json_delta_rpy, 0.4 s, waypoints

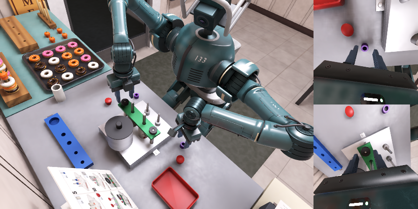R 422 -38 160, -1 0 -100, -98 18 1, 44. L 313 212 50, 0 0 -100, -29 -96 0, 44. Base. Camera 716 426 771, -46 -45 -76, -76 64 8

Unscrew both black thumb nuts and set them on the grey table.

{"right": {"position": {"x": -0.2, "y": -0.3, "z": -0.2}, "rotation": {"roll": -0.1, "pitch": -0.4, "yaw": -51.3}}, "left": {"position": {"x": 28.6, "y": -20.3, "z": 51.1}, "rotation": {"roll": 0.0, "pitch": -0.1, "yaw": -4.7}}, "base": {"forward": -0.1, "left": -0.1, "turn_left": 0.0}}
